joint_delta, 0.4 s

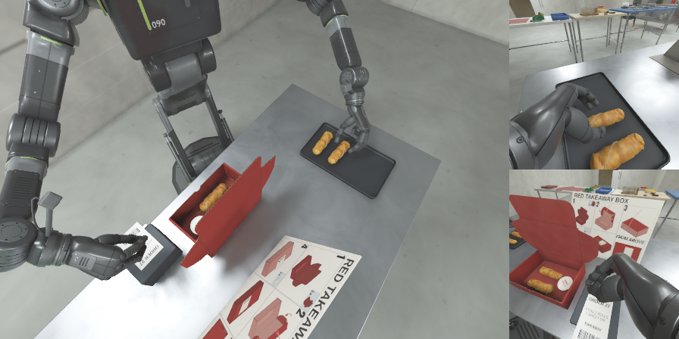R joints 34 41 -10 72 85 -81 -14, 510 -320 172, -22 53 -82, 92 39 0, 0, tips 15 41 124, 24 50 125, 6 50 125, -10 41 61, -22 40 55. L joints 28 64 -53 82 86 -19 28, 499 375 51, 15 -54 -83, -96 -27 0, 43, tips 15 -18 125, 24 -76 126, 6 -76 125, -10 -40 66, -22 -39 60. Torso joints 382. Base. Camera 754 -154 747, -42 25 -87, 51 86 0

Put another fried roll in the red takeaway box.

Rt500504498i499498499m500498499r500500501l500500500 L497455490468459516517499t500500500i500500500m500500500r500500500l500500500
